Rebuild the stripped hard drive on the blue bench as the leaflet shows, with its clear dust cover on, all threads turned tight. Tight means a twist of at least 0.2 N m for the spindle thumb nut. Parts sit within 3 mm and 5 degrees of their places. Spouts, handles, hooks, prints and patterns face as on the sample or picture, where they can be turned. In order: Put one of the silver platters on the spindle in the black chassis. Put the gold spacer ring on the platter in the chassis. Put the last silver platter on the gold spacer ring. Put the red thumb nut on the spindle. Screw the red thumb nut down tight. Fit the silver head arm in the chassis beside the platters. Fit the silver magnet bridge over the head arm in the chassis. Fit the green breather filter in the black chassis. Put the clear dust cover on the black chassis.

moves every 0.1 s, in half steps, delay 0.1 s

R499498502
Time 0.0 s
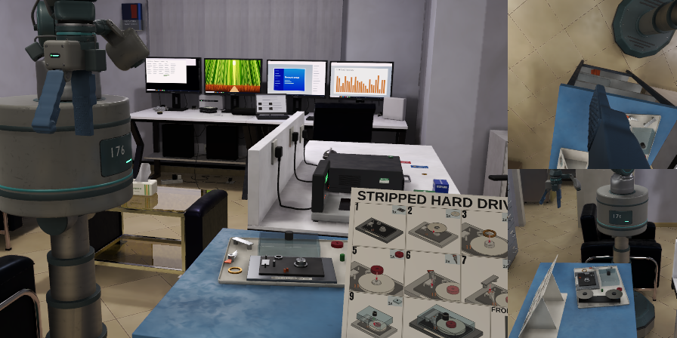C513 R427534475500600501530499595090e405398532

B501500504
B502499513
B504498527
B506497540
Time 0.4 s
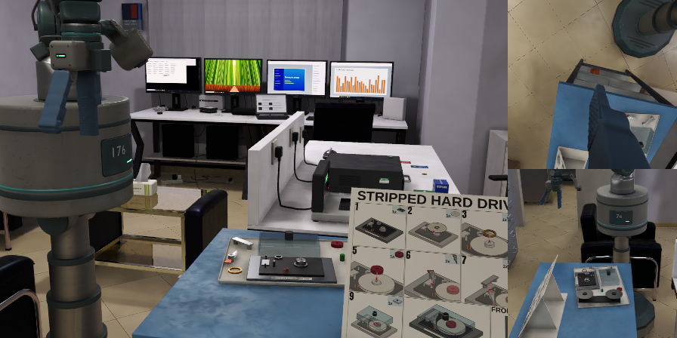C513 R432534476500600501526499597090e408398532

B508496552
B509495561
B511495568
B512495573
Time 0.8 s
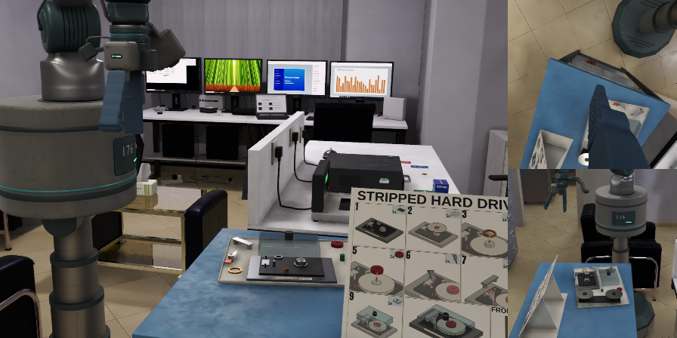C513 R450534482500600501511499599090e416398534

B512495576
B511494576
B511494573
B511495567
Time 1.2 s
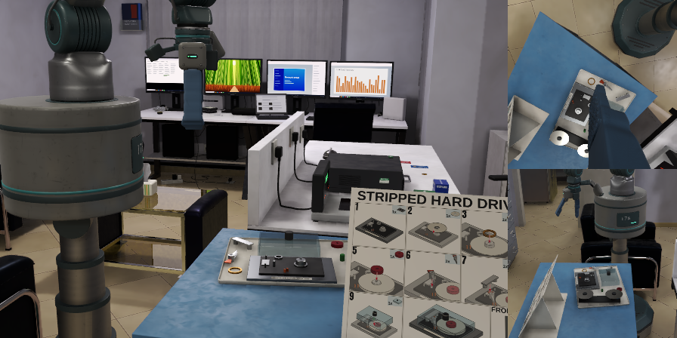C513 R475534497499600501489499599090e431398540

B509496559
B507497550
B506497539
R496496501 B504498525
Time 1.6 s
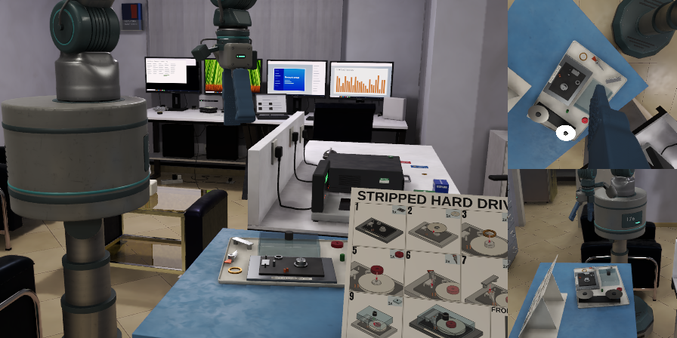C513 R492534512499600501472499596090e441398547

B502499511
hold
hold
hold
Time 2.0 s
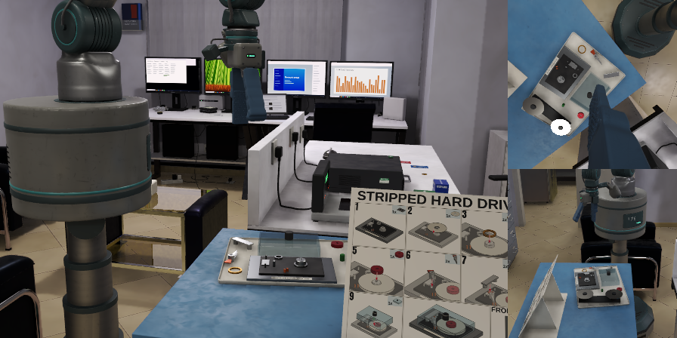C513 R494534515499600501469499595090e443398549

hold
R515498507499494502496
R536502512501488503500
R565510520504480508500
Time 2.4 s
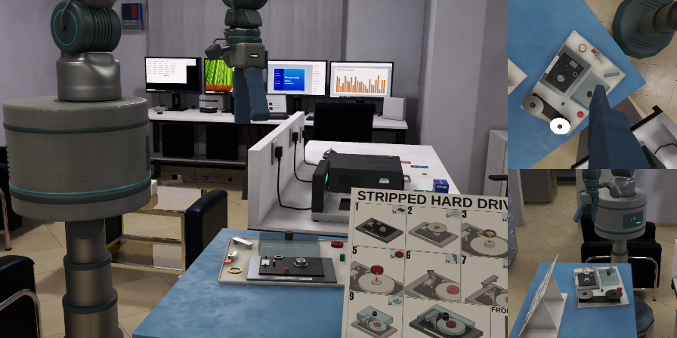C513 R497534516499600501467499594090e444398549

R588520527503474510500
R603534529503470510500
R605544531502468510500
R604558530502468510500
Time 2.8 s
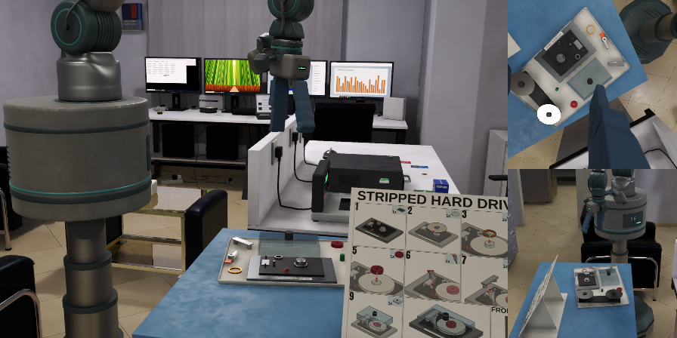C513 R517540521491600502449493586086e459408549

R604570529502468508500
R605582530502466508500
R606592529500466510500
R604600528499468510500
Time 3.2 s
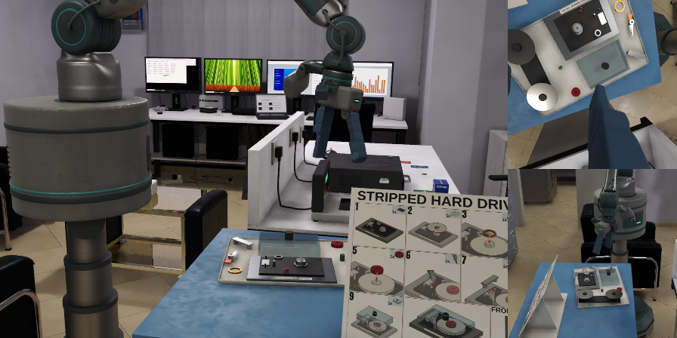C513 R540556527482598500430487570086e480429550

R597602526499472507500
R572598520498478504500
R543588513498486501500
R519574505499492498500
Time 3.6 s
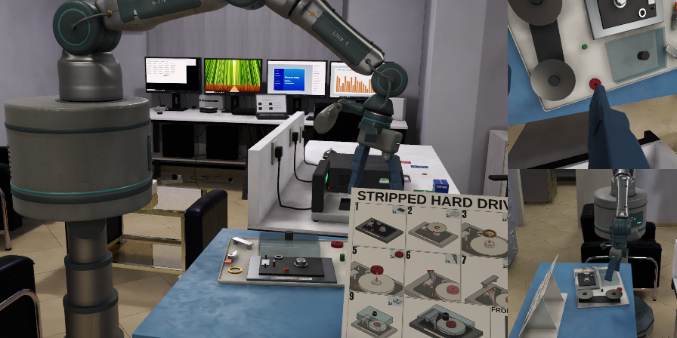C513 R559578532475597496419481556086e496461554

R504562499
R499550498
R497538500
R498524501
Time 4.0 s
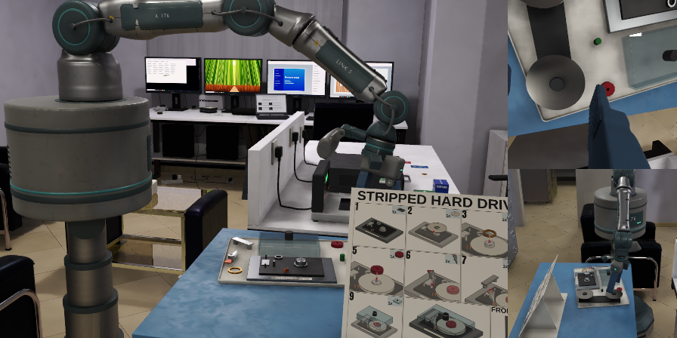C513 R561592532475597495418482554086e498478555

R496514501
hold
R497498500
R498496501
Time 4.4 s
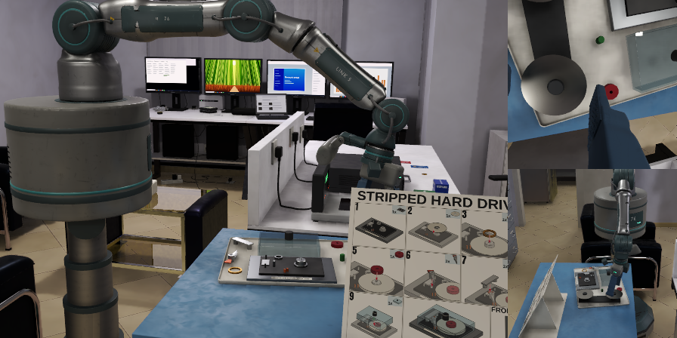C513 R560594532476597495418482554086e499480555

hold
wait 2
R496494501
R494492502
hold
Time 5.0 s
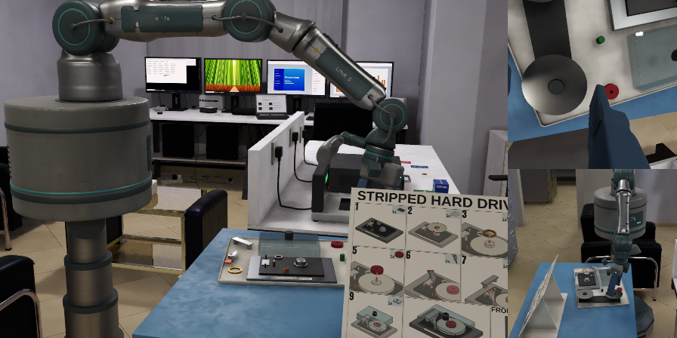C513 R560594532476597495418482554086e499479555

hold
R497498502
hold
R497502500
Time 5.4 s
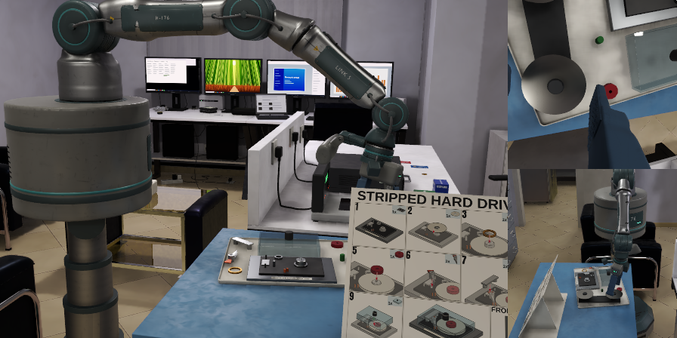C513 R560594532476597495418482554086e499479555

R498514497
R499524496
R499524498
R497516500
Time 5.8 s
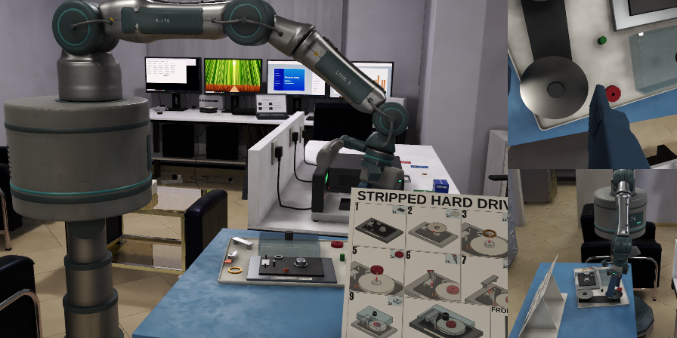C513 R561597532476597495418482554086e499483554

R496508501
R497504502
R498502501
R500500500
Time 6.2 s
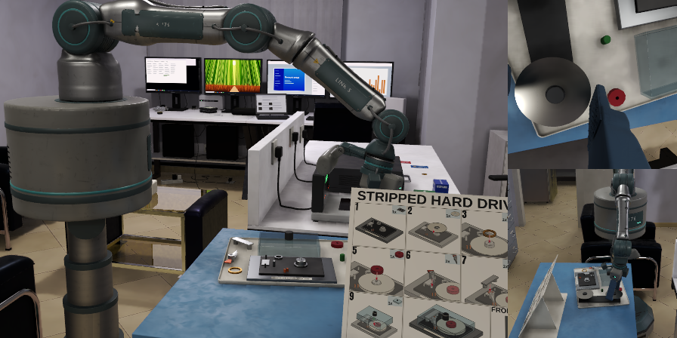C513 R561601532476597495418482554086e499486554

hold
hold
R496498501500500500488
hold
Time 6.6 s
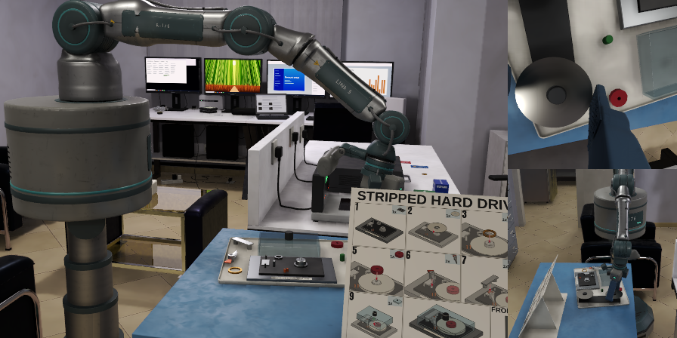C513 R561601531476597495418482554086e499487554

hold
R497496502
hold
R497496502500500500491
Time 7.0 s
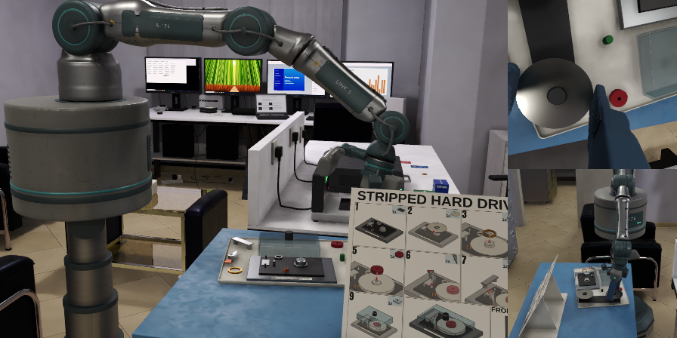C513 R561601531476597495418482554079e499487554

hold
hold
R496490501
R496484501
R497476502
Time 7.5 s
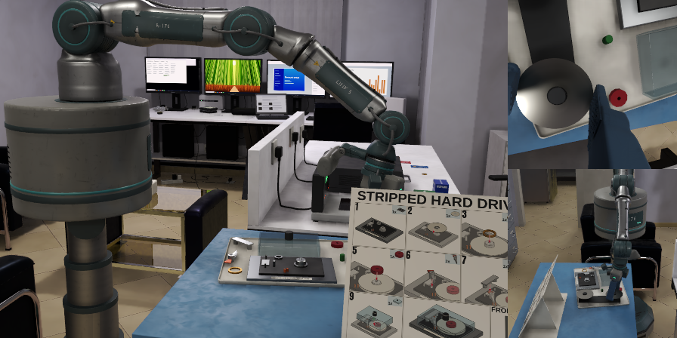C513 R561601531476597495418482554079e499487554

R496474501
R482472493499506498500
R462474483500512500500
R438480469500522500500
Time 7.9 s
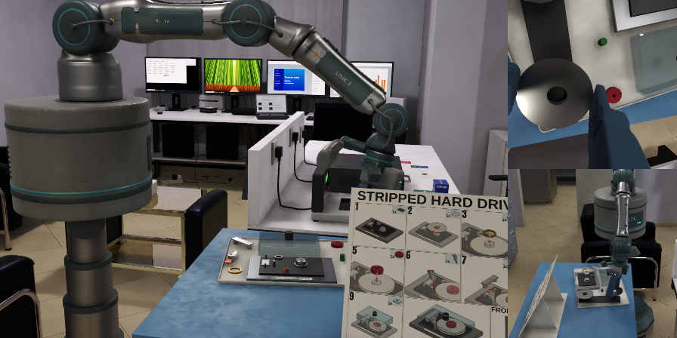C513 R560596531476597495419483556079e498480554

R416492460500530500500
R405496454500532500500
R402496452501534501500
R403496450502534501500
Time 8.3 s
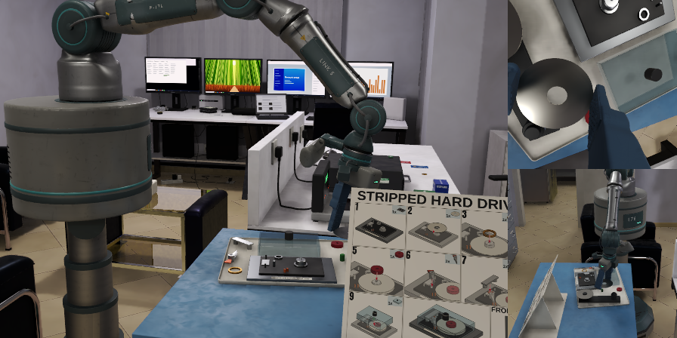C513 R541594521476597501433483573079e492463543

R406498452500534500500
R418506458499528502500
R432516466499522502500
R459520479499514502500
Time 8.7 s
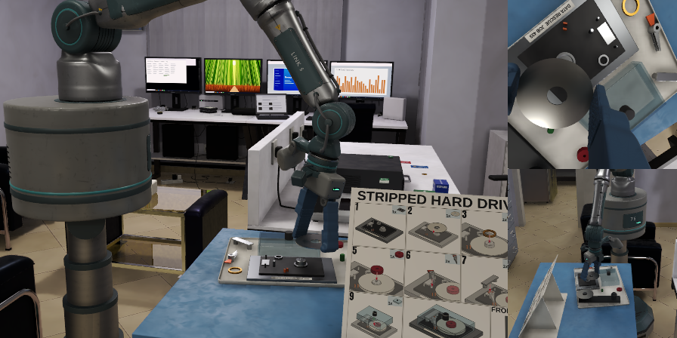C513 R524595512477597506450483585079e487457535

R484514492500506500500
R496506500
R497500503
hold
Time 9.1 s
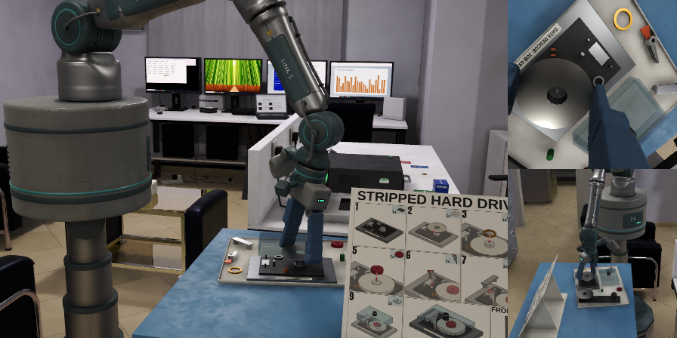C513 R519599509476597508456482588079e486459531

hold
R498502499
R496508498
R496512500497500501500
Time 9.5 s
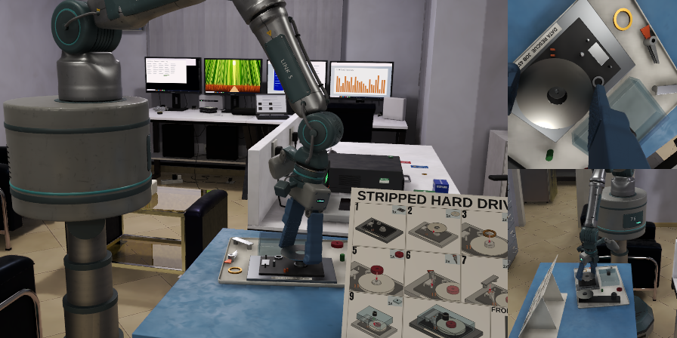C513 R519599509477597508456482588079e486459531

R497510501
R499506502
R498504499
R497506501501500498500
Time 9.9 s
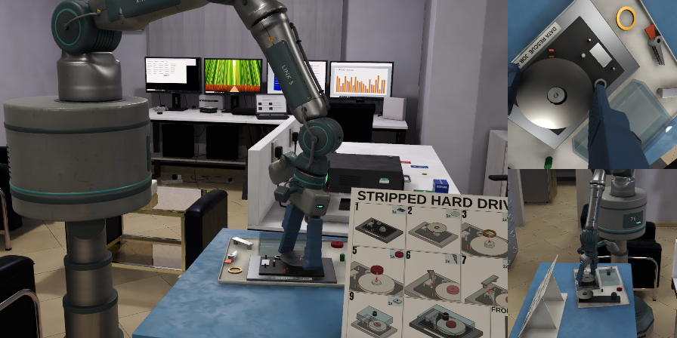C513 R519602509476597507456483588079e487461531

R497506501
hold
hold
R497498503
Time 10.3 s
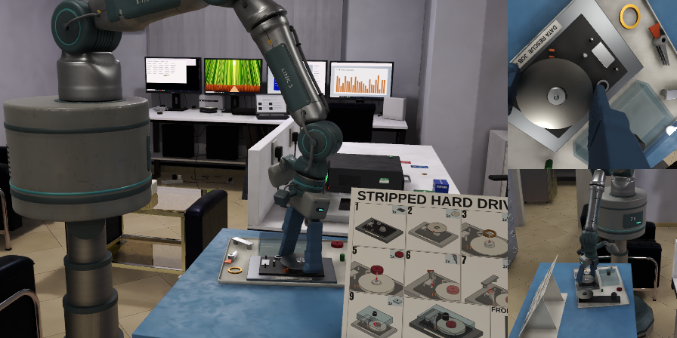C513 R519603509477597507456483588079e487463531

hold
hold
hold
R497496501500500500510
R497496501500500500506
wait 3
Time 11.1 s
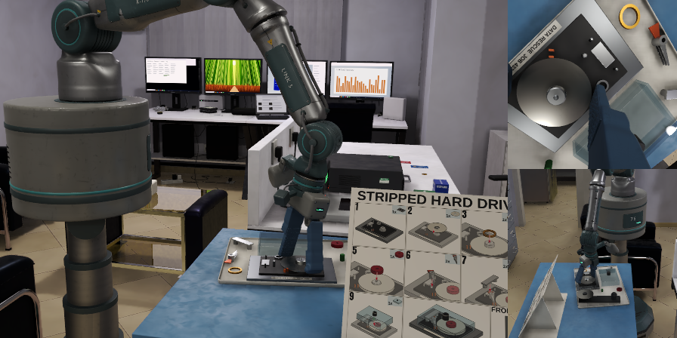C513 R519603509477597507456483588085e487463531

R497494503
R496490505
R498478504
R497468501
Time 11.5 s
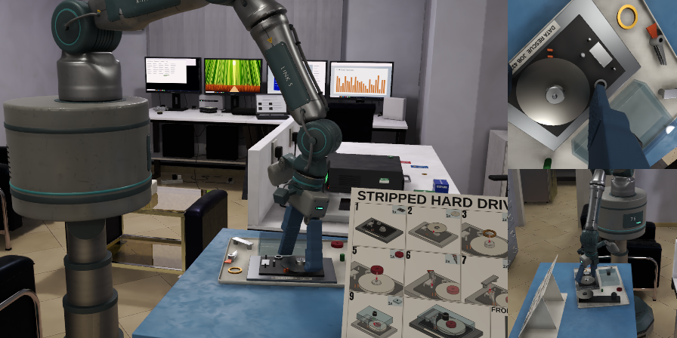C513 R519602510477597507456483588085e487462531

R497476501
R497490501
hold
hold
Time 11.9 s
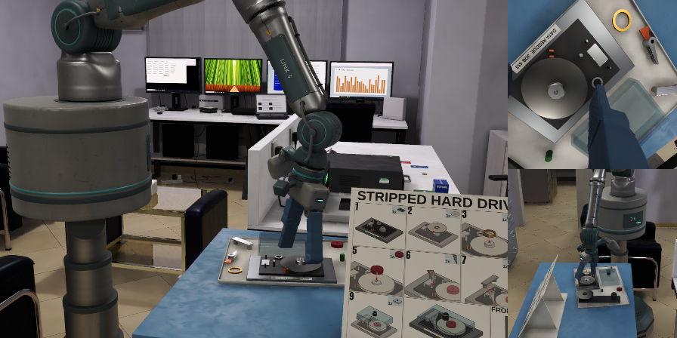C513 R519599509477597507456483588085e486458531

hold
hold
R477478499500506504460
R450462496501514507460
R416470489500524511460
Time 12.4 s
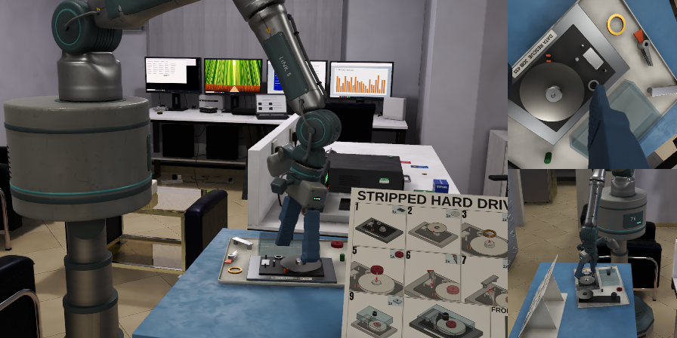C513 R516596509475596508459482589085e485457531

R390494485499532515500
R387522486499534516463
R402540489500528516500
R436542493500518512500
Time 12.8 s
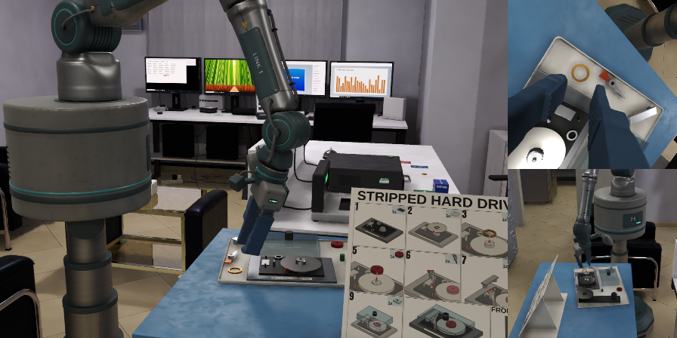C513 R494597506468594514482480596032e479452524

R470530499499508506500
R490514501
hold
hold
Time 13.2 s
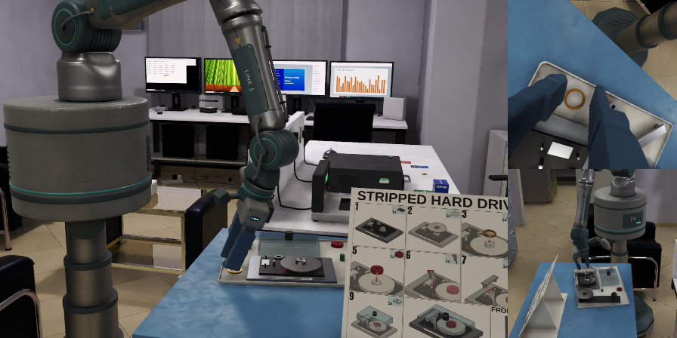C513 R488603506465592516489479597032e478458520

R498504500
R498510498
R498512500
R498510500
R498512500
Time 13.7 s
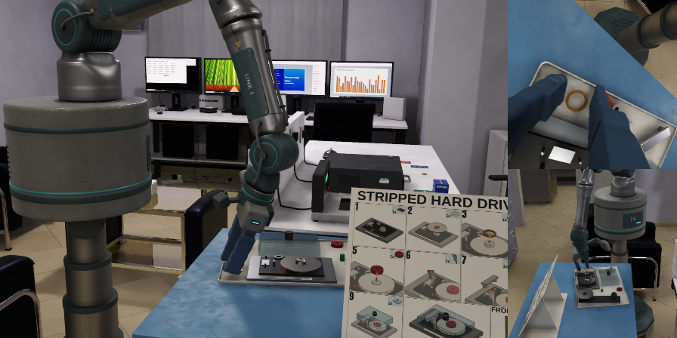C513 R488605505465592516489479597032e479460519

R498514498
R498512500
hold
hold
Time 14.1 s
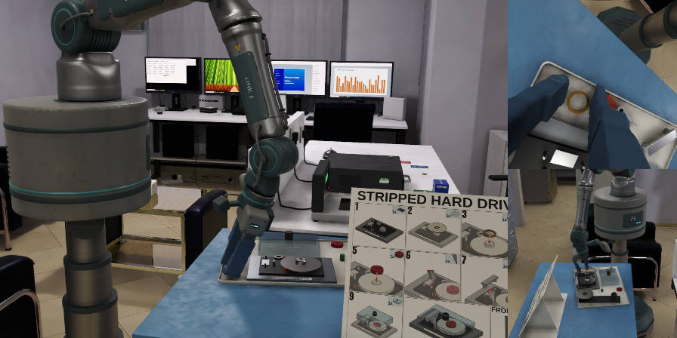C513 R488607505465592515489480597030e479462519

R496510502502500500492
hold
hold
R496506506504500500495
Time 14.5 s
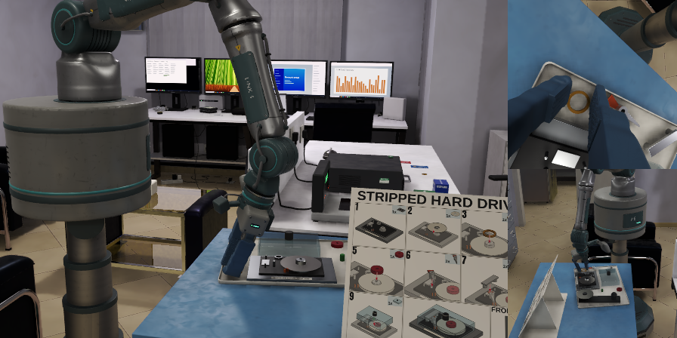C513 R489607504465593514489481597025e479462519

hold
hold
R500484506502498502500
R508460505502492502500
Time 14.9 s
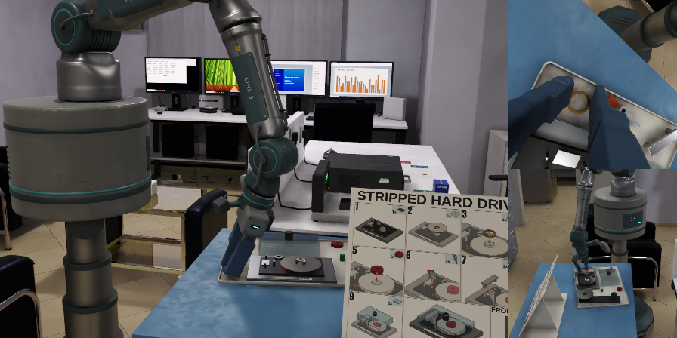C513 R489607504465593515489480597024e479462519

R538440499502474500500
R549446495500468500500
R529470499500480500500
hold
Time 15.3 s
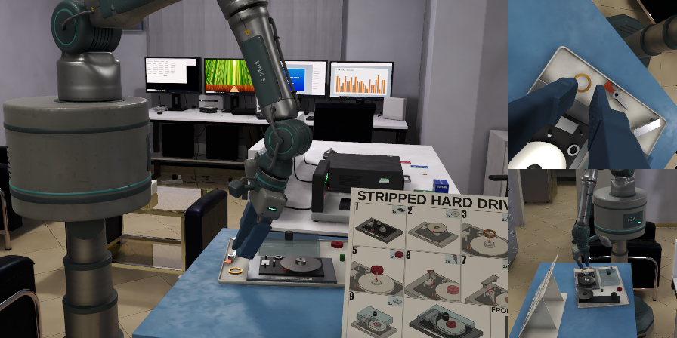C513 R495597504463592511475479594020e480456524

R496498501500500500503
R498498501500502500503
R498498501500500500503
R498498501
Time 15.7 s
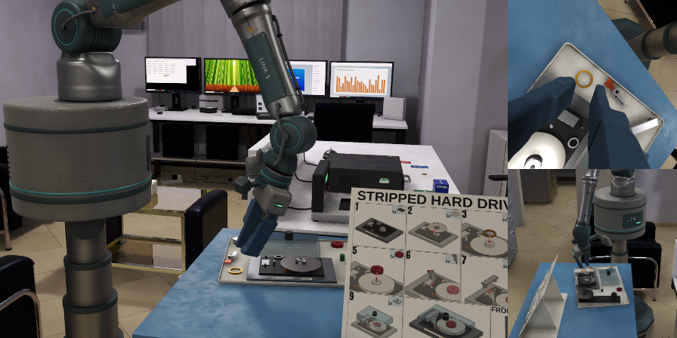C513 R496597504463592510473479594023e481455524

R498496501500502500509
R485490502500510500500
R468486504500520500500
R462502506498526500500
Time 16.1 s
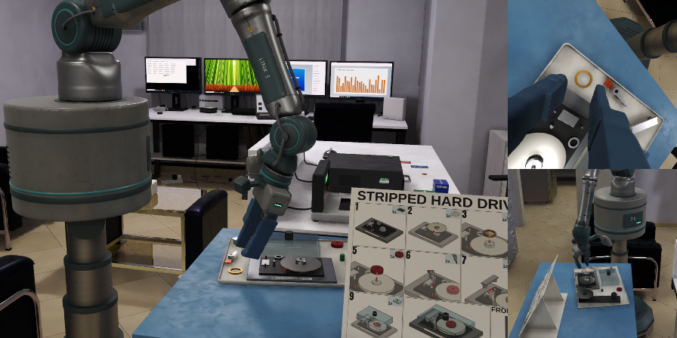C513 R495596504463592511475479595032e480455524

R466528506498524500500
R477538505500516500500
R490530501
R496516500
